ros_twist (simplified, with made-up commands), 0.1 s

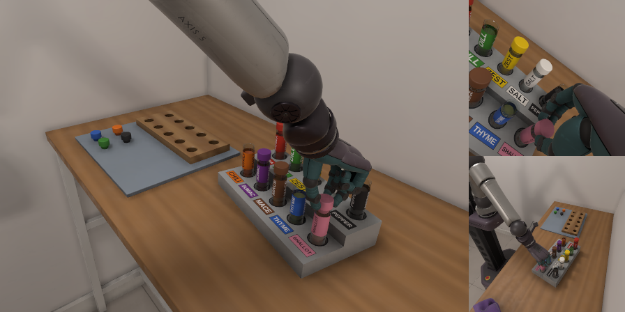R 580 -194 115, 1 -1 -100, 99 -11 1, 18, tips 15 31 124, 24 63 125, 5 64 125, -10 43 56, -22 42 51. Base. Camera 184 -438 435, 57 67 -48, 77 -64 2

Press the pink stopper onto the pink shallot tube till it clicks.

twist: {linear: {x: -0.001, y: 0.000, z: -0.006}, angular: {x: 0.00, y: 0.00, z: 0.00}}
gripper: {position: 0.003}
thumb: {thumb_x: 0.000, thumb_y: 0.000, thumb_z: 0.000}
index: {index_x: 0.000, index_y: 0.000, index_z: 0.000}
middle: {middle_x: 0.000, middle_y: 0.000, middle_z: 0.000}
ring: {ring_x: 0.000, ring_y: 0.000, ring_z: 0.000}
little: {little_x: 0.000, little_y: 0.000, little_z: 0.000}
cmd_vel: {linear: {x: 0.000, y: 0.000}, angular: {z: 0.00}}
